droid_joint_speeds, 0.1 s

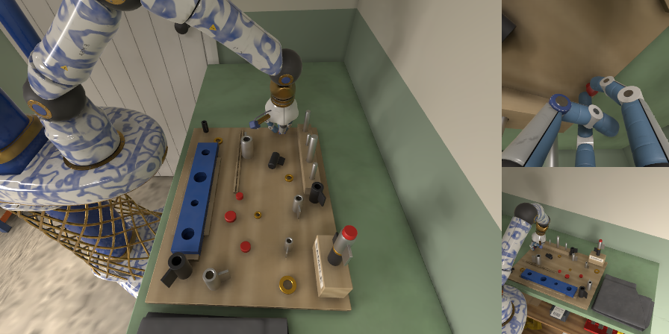R joints 8 43 19 91 4 45 -95, 574 115 886, 1 28 -96, -13 95 28, 23, tips 0 28 101, 12 9 149, -14 8 150. Torso joints 534. Base. Camera 532 -466 1402, -6 64 -76, 100 4 -4

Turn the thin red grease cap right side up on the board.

[0.61, 0.26, 0.46, 0.01, 0.40, 0.00, -0.65, 0.94, 0.000, 0.000, 0.000, 0.000, 0.000, 0.000, 0.000, 0.000, 0.000, 0.000, 0.000, 0.000, 0.00]
